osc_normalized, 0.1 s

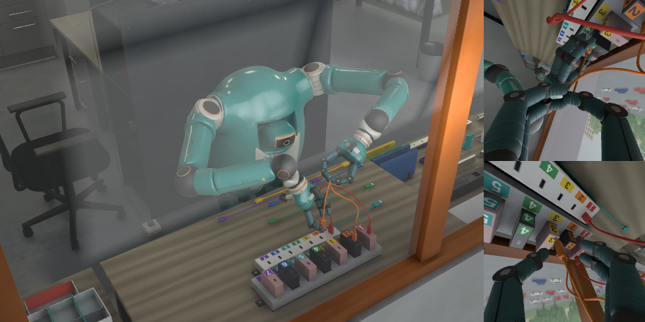R 556 -137 148, 23 44 -87, -63 74 21, 46, tips 0 -32 146, 12 31 146, -12 31 147. L 527 -99 260, 9 -84 -54, 92 28 -29, 0, tips 0 7 130, 12 -4 131, -12 -3 131. Base. Camera 1545 -1000 1233, -71 43 -55, 53 84 -4

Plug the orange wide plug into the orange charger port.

[0.000, 0.000, 0.000, 0.000, 0.000, 0.000, 0.27, 0.000, 0.000, 0.000, 0.000, 0.000, 0.000, 0.000, 0.000, 0.000, 0.000, 0.000, 0.000, 0.000, 0.000, 0.000, 1.00, 0.000, 0.000, 0.000, 0.000, 0.000, 0.000, 0.000, 0.000, 0.000, 0.000, 0.000, 0.000]
